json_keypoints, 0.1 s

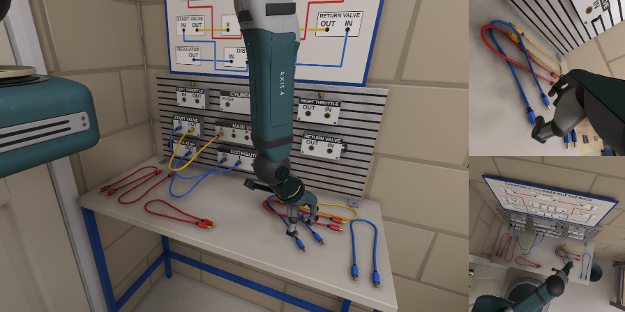R 482 -314 40, -7 -18 -98, 92 -39 0, 30, tips 16 16 112, 15 78 111, 7 43 74. Camera -61 -391 466, 82 42 -39, 47 -88 2
{"arm": {"points": [491.0, -292.0, 157.8, 459.4, -303.9, 40.0, 505.5, -323.2, 40.2], "thumb": [15.9, 15.7, 111.6], "index": [15.4, 78.1, 111.4], "middle": [6.6, 43.2, 73.8]}}

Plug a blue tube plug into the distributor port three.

{"arm": {"points": [511.1, -317.2, 157.1, 485.9, -328.1, 38.7, 520.9, -344.3, 39.1], "thumb": [16.9, 24.0, 106.1], "index": [17.1, 69.3, 107.6], "middle": [6.6, 44.1, 74.2]}}
